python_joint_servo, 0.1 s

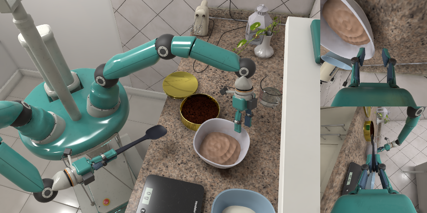R joints -8 37 109 68 66 -48, 439 69 154, -16 96 -21, -3 21 98, 7. L joints 38 37 52 7 68 -33, 550 557 100, 37 -16 -91, -13 96 -23, 46. Torso joints 547. Camera 960 66 989, -58 23 -78, 47 88 -9
right.servo_j([-0.134, 0.647, 1.897, 1.191, 1.152, -0.840])
right.gripper.move(0.007)
left.servo_j([0.671, 0.646, 0.916, 0.114, 1.181, -0.581])
left.gripper.move(0.046)
torso.move(0.547)

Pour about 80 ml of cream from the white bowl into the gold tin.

right.servo_j([-0.133, 0.648, 1.896, 1.192, 1.154, -0.841])
right.gripper.move(0.000)
left.servo_j([0.664, 0.714, 0.830, 0.094, 1.261, -0.543])
